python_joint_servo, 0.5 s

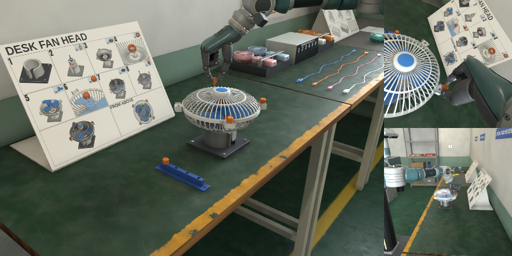R joints 94 43 -97 95 88 -49 6, 599 -56 150, 1 0 -100, 67 74 1, 2, tips 15 35 124, 16 58 125, 7 45 63, -10 42 56, -22 41 51. Torso joints 630. Base. Camera -6 750 478, 58 -69 -43, -76 -65 2
arm.servo_j([1.649, 0.744, -1.690, 1.663, 1.544, -0.849, 0.111])
arm.gripper.move(0.002)
arm.move_thumb(0.015, 0.035, 0.124)
arm.move_index(0.016, 0.058, 0.125)
arm.move_middle(0.007, 0.045, 0.063)
arm.move_ring(-0.010, 0.042, 0.056)
arm.move_little(-0.022, 0.041, 0.051)
torso.move(0.630)
base.move(0.000, 0.000, 0.000)

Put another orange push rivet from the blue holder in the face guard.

arm.servo_j([1.618, 0.742, -1.698, 1.659, 1.516, -0.822, 0.114])
arm.gripper.move(0.000)
arm.move_thumb(0.016, 0.048, 0.119)
arm.move_index(0.018, 0.045, 0.120)
arm.move_middle(0.007, 0.045, 0.062)
arm.move_ring(-0.011, 0.042, 0.056)
arm.move_little(-0.021, 0.041, 0.051)
